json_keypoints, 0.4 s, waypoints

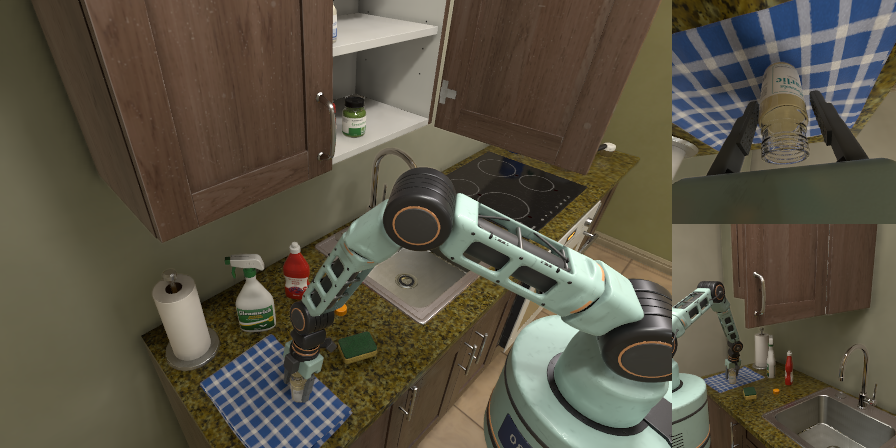R 479 -400 952, 25 7 -96, -25 97 0, 58. Camera 671 122 1851, -40 -70 -59, -87 49 1
{"arm": {"points": [448.8, -407.5, 1068.2, 489.2, -437.2, 952.4, 469.6, -362.0, 952.4]}}

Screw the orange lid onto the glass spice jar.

{"arm": {"points": [467.3, -406.6, 1162.0, 476.8, -444.1, 1041.9, 457.5, -368.8, 1042.0]}}
